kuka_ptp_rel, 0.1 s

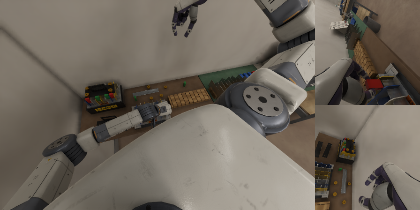R joints 90 93 -63 111 111 -80 -17, 419 -410 496, 0 0 -100, 79 62 0, 16, tips 15 25 125, 15 69 126, 7 43 74, -10 40 66, -21 40 59. L joints 50 -2 -97 95 35 -46 -18, 312 -248 119, 40 -19 -90, 42 91 0, 9, tips 16 -30 124, 16 -64 125, 6 -45 63, -10 -43 56, -22 -41 51. Torso joints 890. Base. Head -38 61. Camera 102 -40 733, 38 -30 -87, -61 -79 0

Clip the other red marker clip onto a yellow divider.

R: GRIP(15.6)
L: PTP_REL {A1 -0.14, A2 0.05, A3 -0.11, A4 -0.22, A5 -0.09, A6 0.27, A7 -0.09}
L: GRIP(0.0)
